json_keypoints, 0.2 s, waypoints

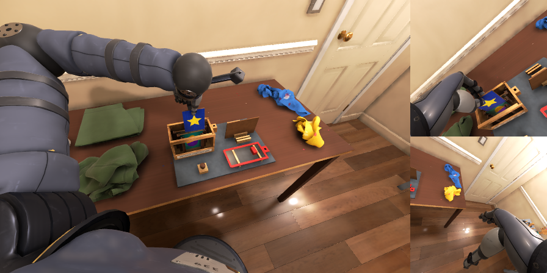R 385 -486 381, 0 0 -100, 100 0 0, 96, tips 15 -12 123, 21 106 124, 4 106 125, -13 107 122, -28 104 102. L 471 202 240, 9 6 -99, -81 -57 -11, 0, tips 14 -40 125, 24 -55 126, 6 -55 125, -10 -43 56, -22 -42 51. Base. Head 21 49. Camera 122 28 558, 61 23 -76, 35 -93 0
{"right": {"points": [385.0, -486.1, 500.9, 326.9, -486.0, 381.0, 442.9, -486.0, 380.9], "thumb": [14.9, -12.0, 123.1], "index": [21.1, 105.6, 124.2], "middle": [3.9, 106.3, 125.3], "ring": [-12.5, 106.7, 121.6], "little": [-28.2, 104.4, 102.2]}, "left": {"points": [461.0, 195.1, 359.2, 463.1, 196.7, 238.8, 479.4, 208.1, 240.9], "thumb": [14.1, -40.5, 124.6], "index": [23.6, -54.6, 125.6], "middle": [5.7, -55.2, 125.0], "ring": [-10.1, -43.1, 55.9], "little": [-22.0, -41.6, 50.7]}, "base": [0.0, 0.0, 0.000], "head": [0.363, 0.862]}

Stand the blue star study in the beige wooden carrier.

{"right": {"points": [385.6, -486.6, 500.5, 327.5, -486.7, 380.5, 443.5, -486.6, 380.5]}, "left": {"points": [451.4, 202.5, 358.1, 452.7, 204.4, 237.7, 468.9, 215.8, 239.7], "thumb": [15.8, -53.4, 120.1], "index": [22.2, -48.6, 123.3], "middle": [5.5, -50.1, 122.7], "ring": [-10.2, -43.3, 55.8], "little": [-21.7, -41.6, 50.6]}}
